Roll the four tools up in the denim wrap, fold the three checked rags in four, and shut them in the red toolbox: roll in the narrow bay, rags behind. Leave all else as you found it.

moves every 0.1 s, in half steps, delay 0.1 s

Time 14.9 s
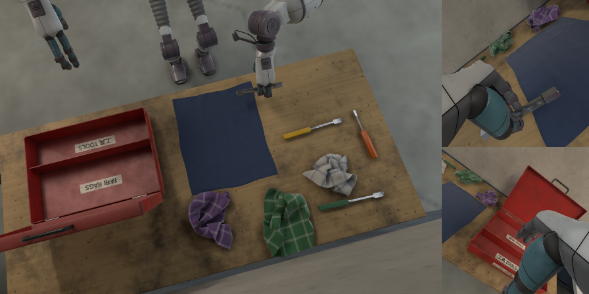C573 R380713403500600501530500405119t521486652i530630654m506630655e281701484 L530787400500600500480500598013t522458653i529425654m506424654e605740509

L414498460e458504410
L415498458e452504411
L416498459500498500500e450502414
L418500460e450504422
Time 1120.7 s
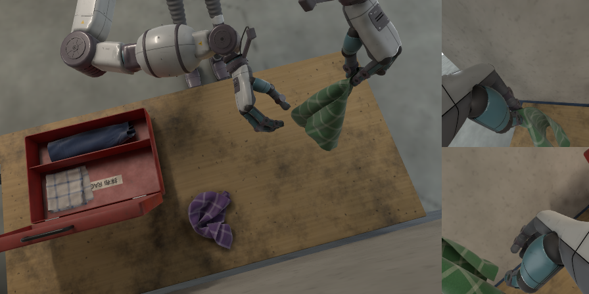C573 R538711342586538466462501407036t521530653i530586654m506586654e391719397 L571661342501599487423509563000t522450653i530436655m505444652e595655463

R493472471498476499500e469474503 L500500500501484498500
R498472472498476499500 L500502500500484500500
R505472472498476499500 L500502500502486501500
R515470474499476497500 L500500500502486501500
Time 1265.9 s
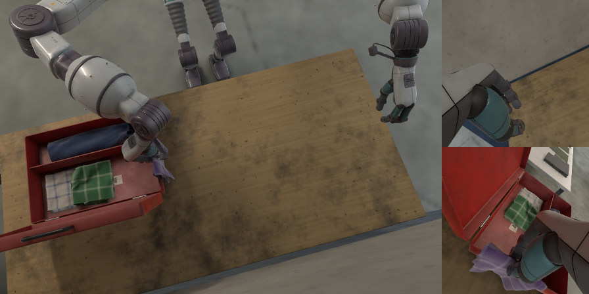C573 R436763326522597506406523476000t521542655i530561655m505562655e362700404 L630757361490598483470514594022t522463653i530420654m506421654e634725508

R465522491502500489500
R465522491501500491500e472514512
R466522489501500491500e475512512
R467524492503500492500e475516512
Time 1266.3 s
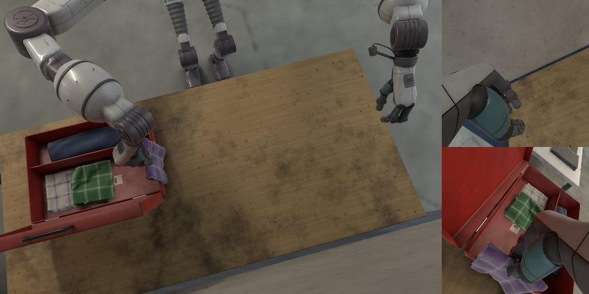C573 R429768324529595507408530476000t521542655i530561655m505562655e355704406 L630757361490598483470514594022t522463653i530420654m506421654e634725508

R468526493503500492500e475520512
R468524493501502491500e479514510
R470522491501500491500e476514513
R468522493500500493500
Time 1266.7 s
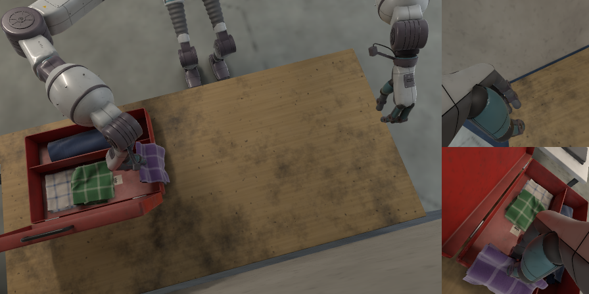C573 R422773322535593509410536477000t521542655i530561655m505562655e350707409 L630757361490598483470514594022t522463653i530420654m506421654e634725508

R468524493502500494500
R470524491503500492500
R471524492501500491500
R471524492500500493500
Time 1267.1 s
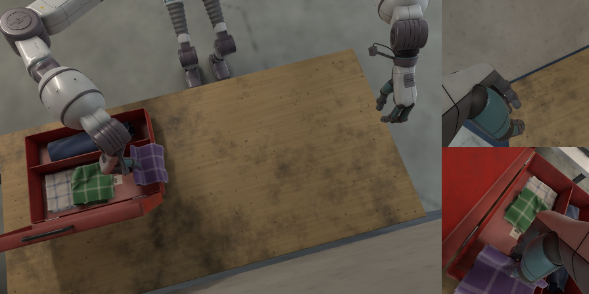C573 R417777321539591510412541477000t521542655i530561655m505562655e346711411 L630757361490598483470514594022t522463653i530420654m506421654e634725508

R473522493502500494500
R476524493502500494500
R476526493502502494500
R476524493501500496500
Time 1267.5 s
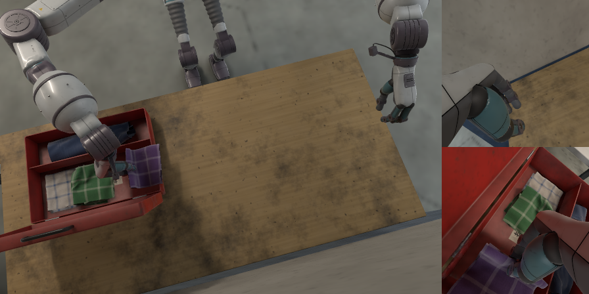C573 R411782319544589512414545478000t521542655i530561655m505562655e343714412 L630757361490598483470514594022t522463653i530420654m506421654e634725508

R476522493501500496500
R477522494500500493500e491504506
R476524496e491504506
R476522496501500496500
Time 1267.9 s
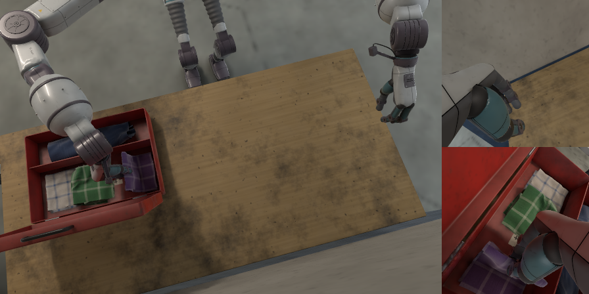C573 R407787318547587512416549478000t521542655i530561655m505562655e340717414 L630757361490598483470514594022t522463653i530420654m506421654e634725508

R477520494
R479520495
R479520495
R479520495499500497500
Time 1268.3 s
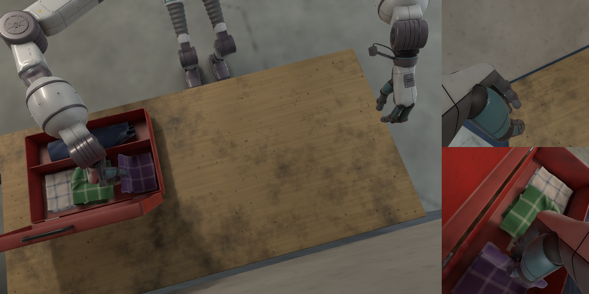C573 R402791317549586513417551478000t521542655i530561655m505562655e339718415 L630757361490598483470514594022t522463653i530420654m506421654e634725508

R482518495
R483516496
R489510498
R494506498
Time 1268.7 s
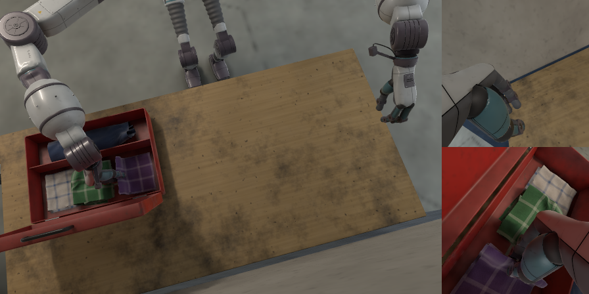C573 R398795316550586513417552478000t521542655i530561655m505562655e337720416 L630757361490598483470514594022t522463653i530420654m506421654e634725508

hold
hold
R500500500
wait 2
Rt504535486i498482491m502490494
Rt502519493i499497498m501501497
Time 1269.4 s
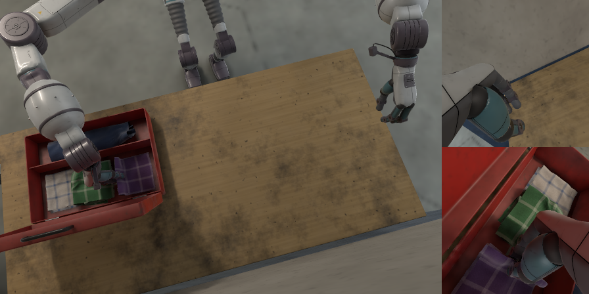C573 R397796316550586513417552478000t521542655i530561655m505562655e337721416 L630757361490598483470514594022t522463653i530420654m506421654e634725508

Rt501501498i499513500m500512499
Rt500493499i499517501m500516500
Rt500490500i499520501m500516500
Ri500510499m500509500
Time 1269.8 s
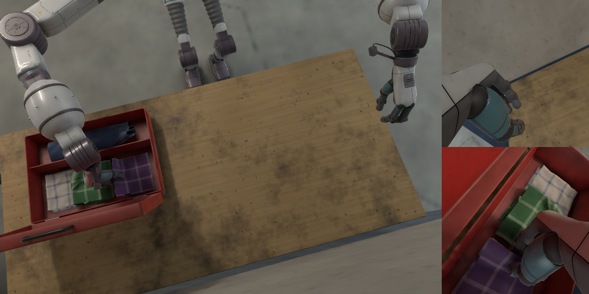C573 R397796316550586513417552478008t522543653i530572655m506573654e337721416 L630757361490598483470514594022t522463653i530420654m506421654e634725508

Rt500497500i500502499m500503500
hold
Rm500499500
Rm500499500
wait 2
R497500501
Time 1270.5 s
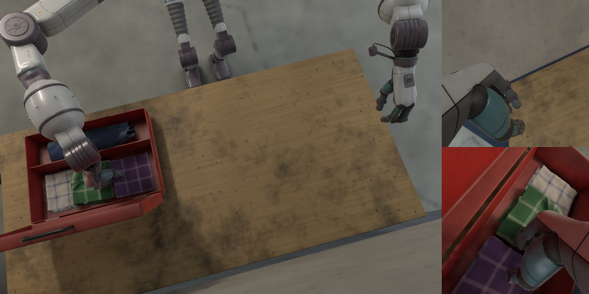C573 R397796316550586513417552478025t521535653i530581655m506580654e337721416 L630757361490598483470514594022t522463653i530420654m506421654e634725508

R494498498
R489496498501502503500
R485492497
R481490496499500504500
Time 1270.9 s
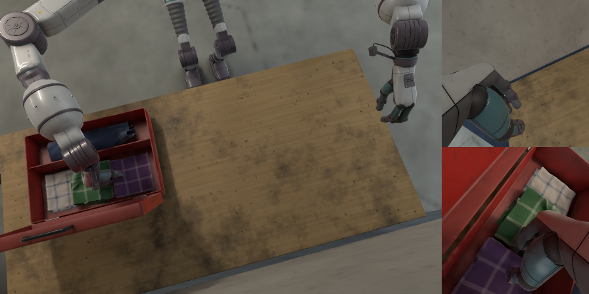C573 R396795315549586512417551479025t521535653i530581655m506580654e337721416 L630757361490598483470514594022t522463653i530420654m506421654e634725508

R477488494498500506500
R479484495499502509500
R481480496499502512500
R483474496498498513500
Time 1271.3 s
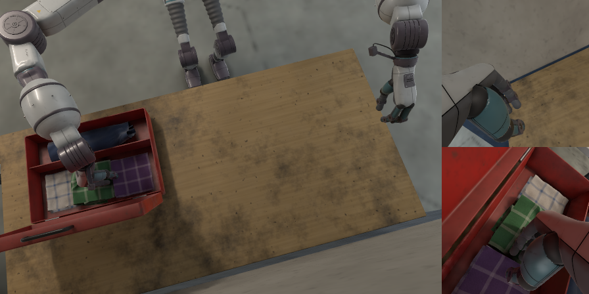C573 R391792314545588511414547479025t521535653i530581655m506580654e337720416 L630757361490598483470514594022t522463653i530420654m506421654e634725508

R487468498497496515500e503476502
R490460500495494518500
R496454502494490520500
R499448504492484522500
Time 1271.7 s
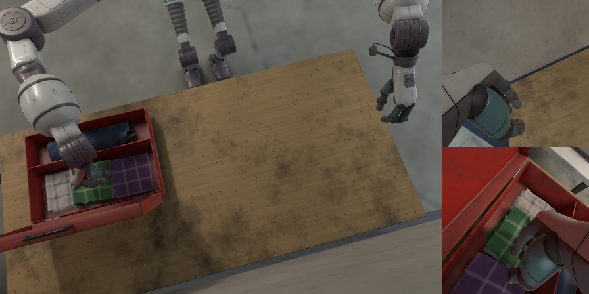C573 R388784314533594510410534474025t521535653i530581655m506580654e338715417 L630757361490598483470514594022t522463653i530420654m506421654e634725508

R505442506492480522500
R507438507492476522500
R506440509491476520500e495474511
R505442511489474519500
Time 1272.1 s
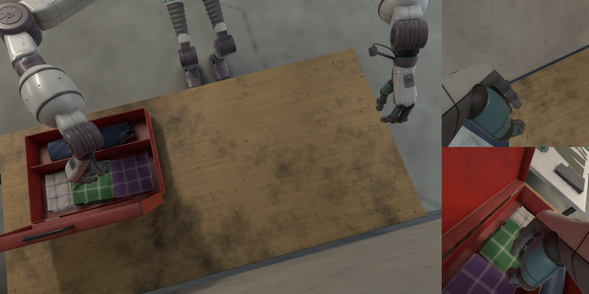C573 R388774315519598508411521460025t521535653i530581655m506580654e337712418 L630757361490598483470514594022t522463653i530420654m506421654e634725508

R503444514490474518500
R501448516490472515500e476510520
R501448513489472512500
R500452514489472512500
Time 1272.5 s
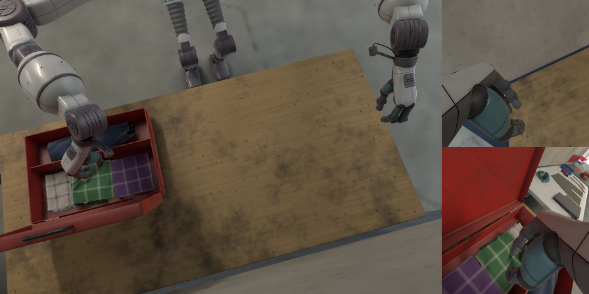C573 R388762318506600502418506442025t521535653i530581655m506580654e334709421 L630757361490598483470514594022t522463653i530420654m506421654e634724508

R500450514489470512500e473514525
R500450517488470511500e472518527
R499452516488470511500e472522527
R500450514488472511500e476516525
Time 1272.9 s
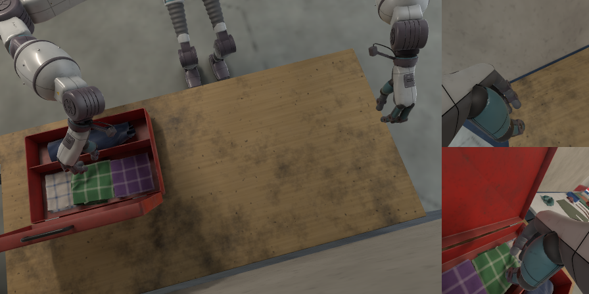C573 R388752320498600494432494427025t521535653i530581655m506580654e328712426 L630757361490598483470514594022t522463653i530420654m506421654e634725508

R499452516489472512500e473516528
R500456514490474510500e480514522
R499462512492478509500e482516519
R500474507494484505500e484516516
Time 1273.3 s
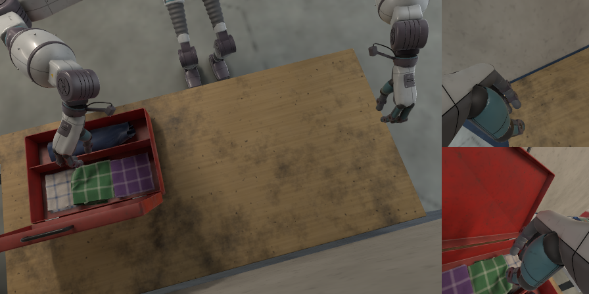C573 R388742323492599485448483416025t521535653i530581655m506580654e323715432 L630757361490598483470514594022t522463653i530420654m506421654e634725508

R498484503495490504500
R499494502
R500498500500498500500
hold
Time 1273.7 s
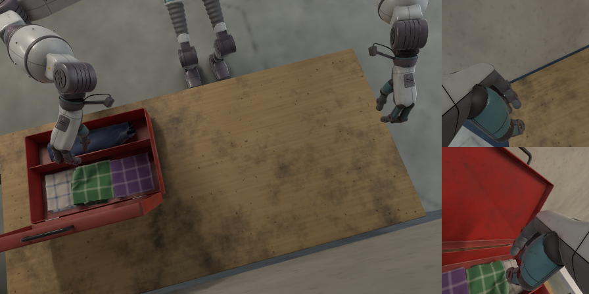C573 R387739324490598482454480413025t521535653i530581655m506580654e321717434 L630757361490598483470514594022t522463653i530420654m506421654e634725508

R500500500
Rt500501500
Rt518506500i500513502m500507502
Rt548529490i503549497m499536506
Rt561551472i505572483m499575496
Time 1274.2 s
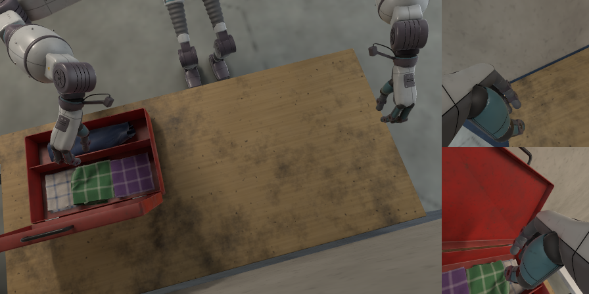C573 R387739324491598482454480413027t531538653i530588656m506584656e321717434 L630757361490598483470514594022t522463653i530420654m506421654e634725508

Rt545568453i506573470m500588478
Rt505569445i505549470m501566472
Rt489544464i503525480
Rt492518485i501505496m501513489
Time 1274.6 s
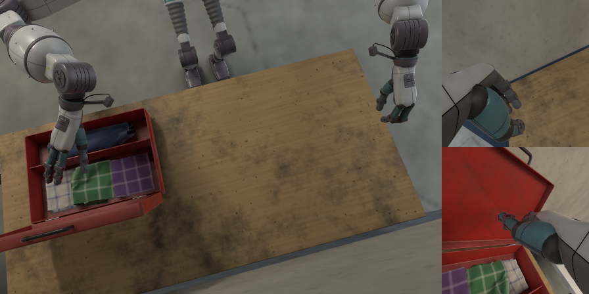C573 R387739324491598482454480413039t585615600i537671627m506678637e321717434 L630757361490598483470514594022t522463653i530420654m506421654e634724508

Rt499499502i496490510m500497502
Rt498482512i489452531m499447523
Rt484466516i489414532m500390505
Rt467453510i494403517m503384459
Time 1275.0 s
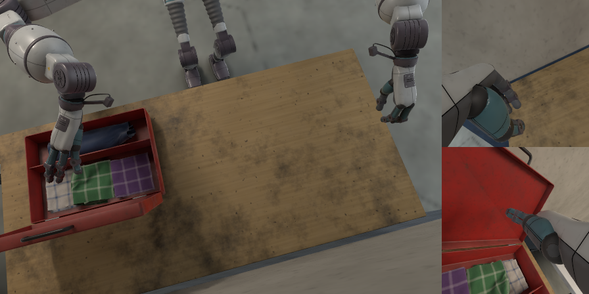C573 R388739324491598482454480413016t581612603i529646646m505652651e321717434 L630757361490598483470514594022t522463653i530420654m506421654e634724508

Rt449451495i499435502m503429441
Rt453449493i501468495m503477457
Rt453449493i500488497
Rt460453491i499492498m500498495
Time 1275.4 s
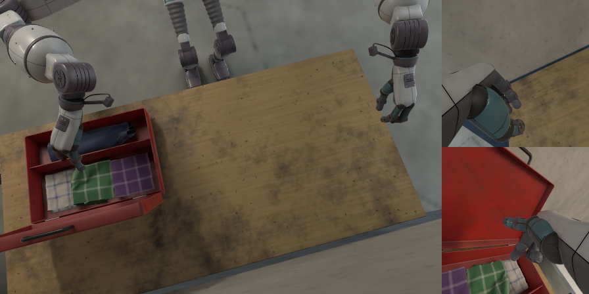C573 R387739324491598482454480413000t573604612i525570656m508555597e321717434 L630757361490598483470514594022t522463653i530420654m506421654e634725508

R500502500t460451487m500500497
R499506497499496502500t462453489i499493498
R497512493497492501500t462452488i498492498
R495524487494486501500t464453488
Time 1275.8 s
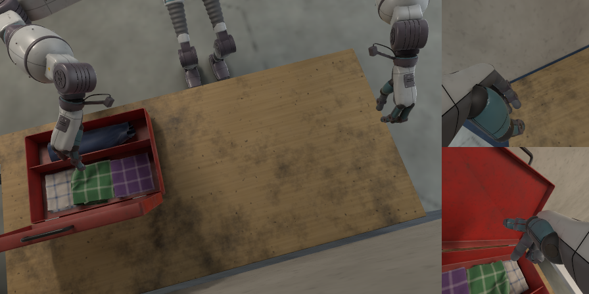C573 R388740323490598482456479413000t573604612i524571656m509555593e321718434 L630757361490598483470514594022t522463653i530420654m506421654e634724508

R494538481493478500500t464453489i497493498
R491548477492472502500t462451490
R489554473490468500500t459449495i496494498
R489556470489466502500t458447495i496496498
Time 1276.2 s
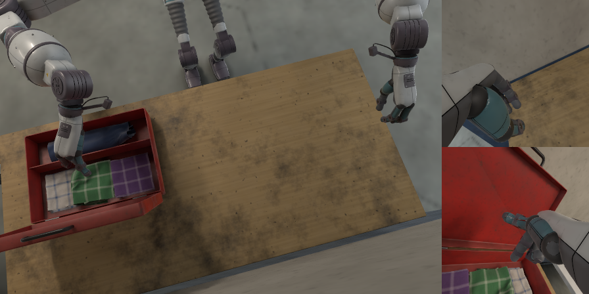C573 R386747319493597476471475408000t581607604i524570656m509555593e318722438 L630757361490598483470514594022t522463653i530420654m506421654e634725508

R490558469490466500500t458447495
R490558469488466499500t458447495i497497499
R489558470488466499500t458447495i497497499
R488558472487466501500t457445494
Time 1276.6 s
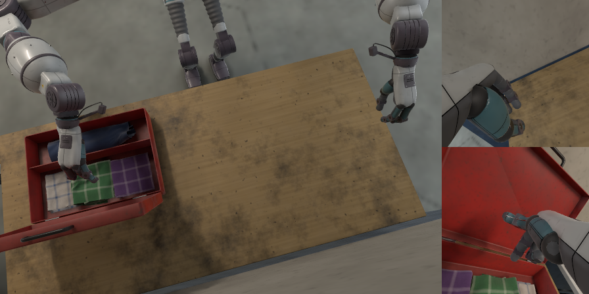C573 R385759312499595468493468405000t581607604i524571657m509555593e314727444 L630757361490598483470514594022t522463653i530420654m506421654e634724508

R490556472489466502500t457446494
R489554473490470500500t457446494i498496499
R493554475494474498500t456446494i498496499
R493552478494478498500t454444493
